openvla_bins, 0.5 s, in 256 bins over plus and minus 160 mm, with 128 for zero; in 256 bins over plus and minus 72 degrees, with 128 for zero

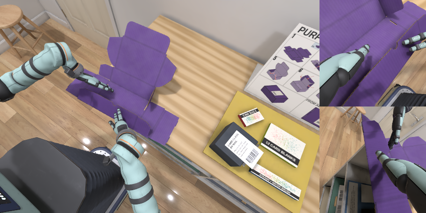R -144 104 624, -3 34 94, -38 -87 30, 26, tips 47 88 62, 23 119 83, 4 133 81. L -278 -35 648, -3 93 36, -69 24 -69, 26, tips 46 -87 63, 23 -120 81, 4 -130 84. Base. Camera 1440, 1 -38 -93

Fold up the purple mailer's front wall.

103 175 112 146 120 129 80 128 128 128 128 128 128 128 128 128 128 128 128 128 128 128 33 128 128 128 128 128 128 129 130 129 128 128 128
